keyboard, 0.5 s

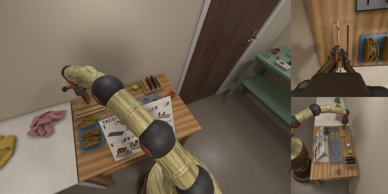R -415 793 548, 0 100 0, 37 0 -93, 5. Base. Camera 887, 1 80 60, 100 -1 0

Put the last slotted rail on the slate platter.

> d104 r1 s2 k1 q1 l2 x5
